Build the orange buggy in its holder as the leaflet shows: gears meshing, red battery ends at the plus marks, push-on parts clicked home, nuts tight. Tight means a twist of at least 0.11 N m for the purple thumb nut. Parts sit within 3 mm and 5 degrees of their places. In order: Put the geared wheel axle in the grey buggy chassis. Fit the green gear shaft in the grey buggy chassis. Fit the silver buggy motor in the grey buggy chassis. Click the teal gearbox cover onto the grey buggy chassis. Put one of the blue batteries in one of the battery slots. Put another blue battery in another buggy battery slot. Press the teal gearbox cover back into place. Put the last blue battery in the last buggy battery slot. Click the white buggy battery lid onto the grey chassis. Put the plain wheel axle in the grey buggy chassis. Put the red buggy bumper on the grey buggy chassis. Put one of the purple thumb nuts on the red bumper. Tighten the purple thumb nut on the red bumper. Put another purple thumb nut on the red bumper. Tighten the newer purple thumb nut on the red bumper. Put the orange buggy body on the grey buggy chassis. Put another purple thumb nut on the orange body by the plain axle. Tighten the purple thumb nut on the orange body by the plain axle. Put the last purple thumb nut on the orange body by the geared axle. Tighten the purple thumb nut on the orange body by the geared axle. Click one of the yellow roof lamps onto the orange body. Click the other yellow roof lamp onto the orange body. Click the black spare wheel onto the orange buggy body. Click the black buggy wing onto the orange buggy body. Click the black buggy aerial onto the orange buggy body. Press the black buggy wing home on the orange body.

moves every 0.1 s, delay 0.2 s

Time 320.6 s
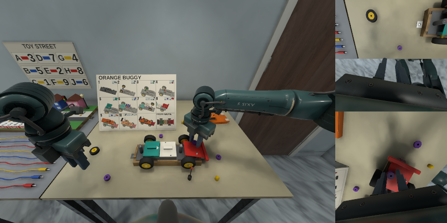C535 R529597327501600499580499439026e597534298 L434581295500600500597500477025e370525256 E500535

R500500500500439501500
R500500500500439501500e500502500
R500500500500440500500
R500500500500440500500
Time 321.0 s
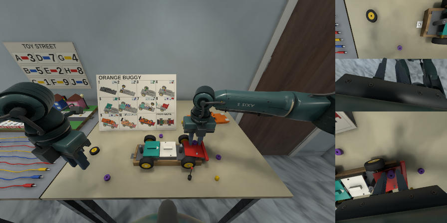C535 R529597327500600499594500535026e597536298 L434581295500600500597500477025e370525256 E500535

R500500500500439500500
R500500500500439500500e500500500
R500500500500440500500
R500500500500440501500
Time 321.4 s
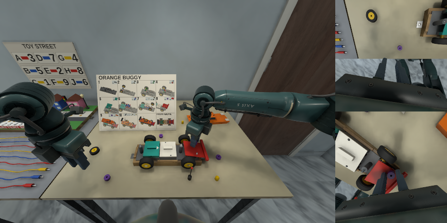C535 R529597327501600499542500591026e597536298 L434581295500600500597500477025e370525256 E500535

R500500500500439501500
R500500500500440500500e500500500
R500500500500440500500
R500500500500439500500
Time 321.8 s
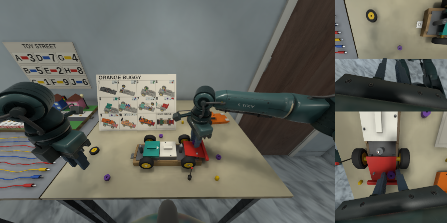C535 R529597327500600499446501584026e597537298 L434581295500600500597500477025e370524256 E500535

R501500500500439500500
R500500500500440500500
R500500500500440500500e500499500
R500500500500439500500
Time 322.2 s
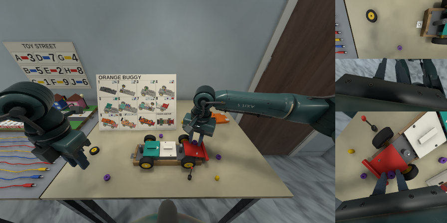C535 R529597327500600499402500522026e597538298 L434581295500600500597500477025e370524256 E500535

R500500500500443500500
R500501500500465500500
R500500500500487500500
hold
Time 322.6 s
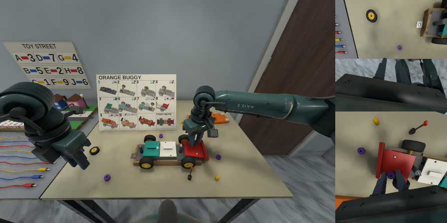C535 R529597327500600499414500448026e597538298 L434581295500600500597500477025e370525256 E500535

R500500500
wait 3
R500500501
hold
hold
